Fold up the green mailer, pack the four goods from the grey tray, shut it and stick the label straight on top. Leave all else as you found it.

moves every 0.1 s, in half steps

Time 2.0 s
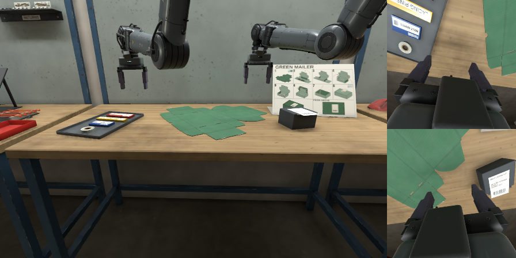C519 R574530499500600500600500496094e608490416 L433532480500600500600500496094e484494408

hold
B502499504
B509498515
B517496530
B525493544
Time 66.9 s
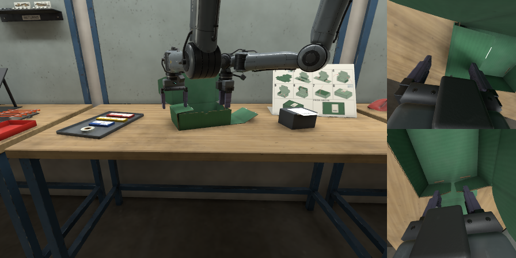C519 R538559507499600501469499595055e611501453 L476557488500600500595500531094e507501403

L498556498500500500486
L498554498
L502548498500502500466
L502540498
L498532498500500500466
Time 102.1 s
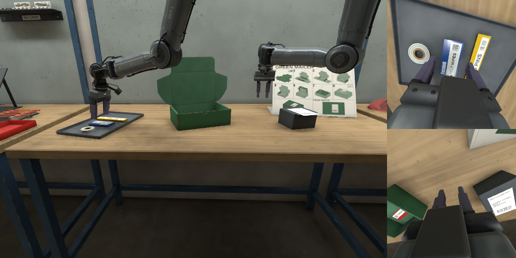C519 R587549512500600500598500480033e631501440 L383568489480598505525500597076e475496451

L500554502
L500530500
hold
hold
L500500500500500500497
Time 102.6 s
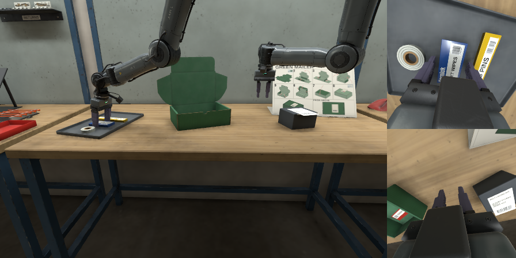C519 R587549512500600500598500480033e631501440 L383576489480598506526499597076e473495452

hold
hold
L500500500500500500497
hold
L500500500500500500497
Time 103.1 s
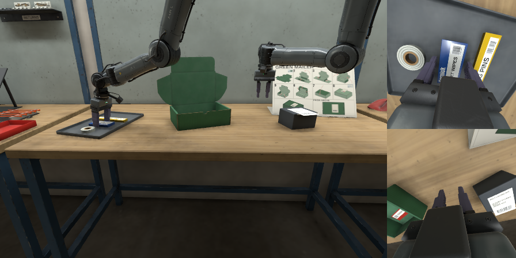C519 R587549512500600500598500480033e631501440 L383576489480598506526499597067e473495452

hold
L500500500500500500497
hold
L500500500500500500497
hold
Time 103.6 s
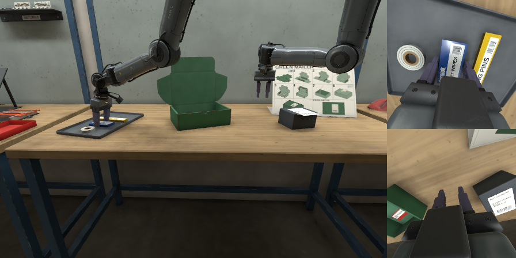C519 R587549512500600500598500480033e631501440 L383576489480598506526499597061e473495452

L500500500500500500497
hold
L500500500500500500497
hold
L500500500500500500497
hold
L500500500500500500497
L500494500500500500497
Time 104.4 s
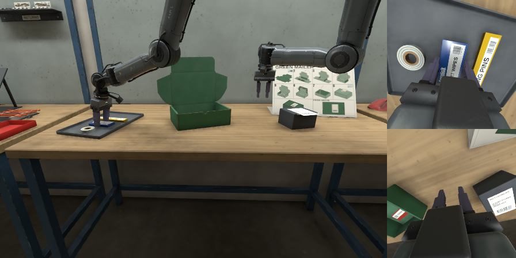C519 R587549512500600500598500480033e631501440 L383576489480598506526499597056e473495452

L500466500500500500497
L500436500
L500422500500500500497
L500426500
L500456500
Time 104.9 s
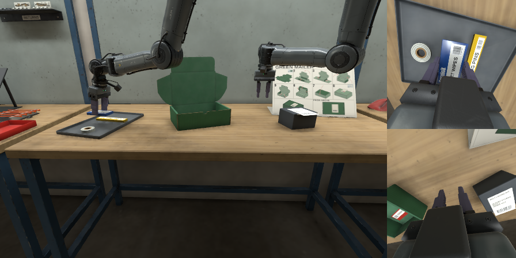C519 R587549512500600500598500480033e631501440 L384560489480598506526499597056e476496449

hold
L500500500
hold
L504496498
L541490490498496500500
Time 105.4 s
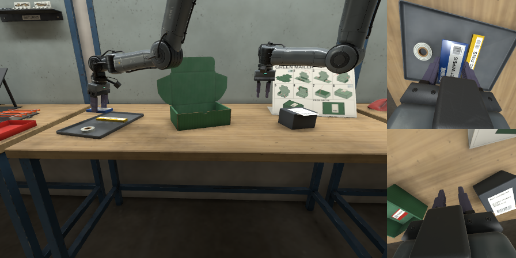C519 R587549512500600500598500480033e631501440 L384558489480598506525499597056e476497448

L580484482498490500500
L601484476500486500500
L601482476500486500500
L599480477500486500500
L599480477500486500500
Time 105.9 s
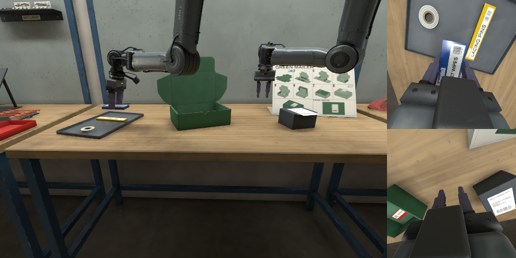C519 R587549512500600500598500480033e631501440 L409552483479598503514500599056e493502431

L599482477500486498500
L598482479500486498500
L600484484500486500500
L601486490500486500500
L603490498498486498500
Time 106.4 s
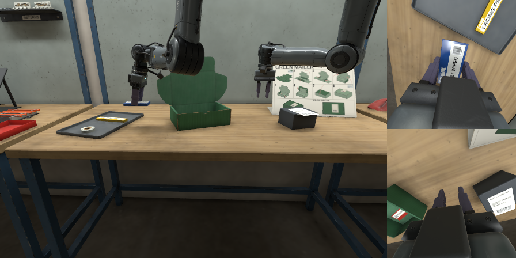C519 R587549512500600500598500480033e631501440 L436548479478598501501499600056e494498405

L604496506500486498500
L603500514500486498500
L605504520500486498500
L600504524500486498500
L602504524500488498500
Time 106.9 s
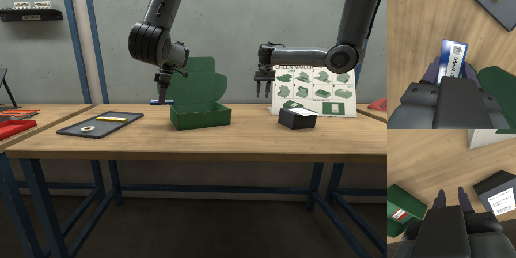C519 R587549512500600500598500480033e631501440 L465548483479598498488500599056e470490400

L602506524500488498500
L600506524498486500500
L600506524498486500500
L600506524500486498500
L600508524500486498500
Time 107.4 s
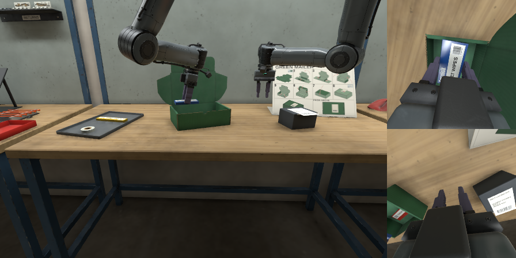C519 R587549512500600500598500480033e631501440 L492549489479598495476500597056e460490419

L592514523500488500500
L561540516500492500500
L527568507500496498500
L508584501
L502582500
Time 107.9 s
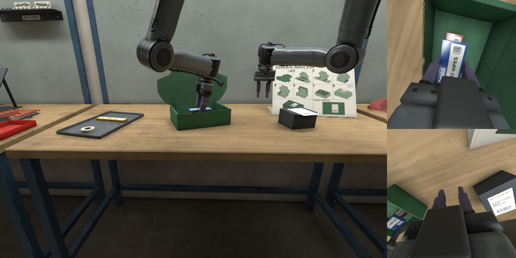C519 R587549512500600500598500480033e631501440 L506563493480598493469500595056e472497425

L500562500
L498540498502500500512
L498520500
hold
hold
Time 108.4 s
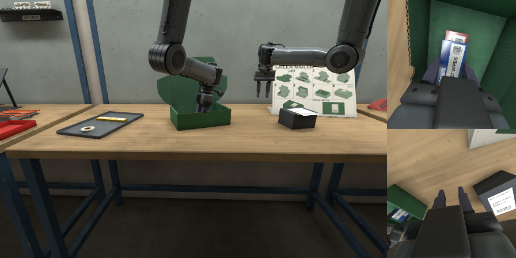C519 R587549512500600500598500480033e631501440 L506573492480598494469500595056e480499421

hold
hold
hold
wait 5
L500454502
L500410502
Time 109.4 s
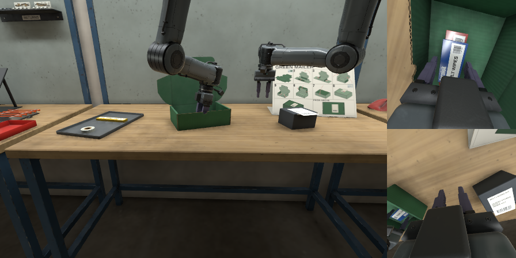C519 R587549512500600500598500480033e631501440 L507569493480598494469500595068e477498423

L492396501
L482404494498502500500
L451434485498508500500
L418468480498512500497
L402488474498514500500
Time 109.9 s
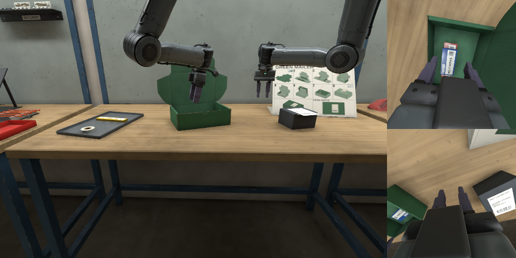C519 R587549512500600500598500480033e631501440 L496548490480598495474500597068e460491422

L400494474500516502500
L398496476500516502500
L396496478500516502500
L398498478500514502500
L398498478502514502497
